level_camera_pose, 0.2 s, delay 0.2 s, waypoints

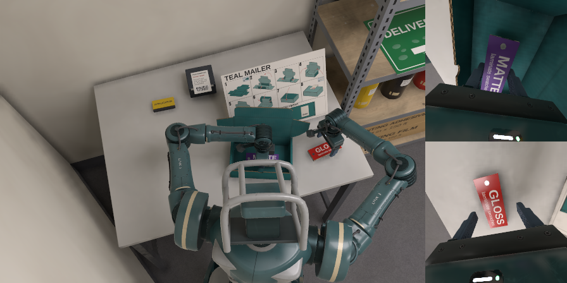R 342 1481 712, 0 100 0, -41 0 91, 86. L 81 1474 653, 1 100 -1, 10 0 100, 49. Base. Camera 2324, -7 89 45, 100 8 0
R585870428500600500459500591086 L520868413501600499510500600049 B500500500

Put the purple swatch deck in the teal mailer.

L520876414501600500509500600043
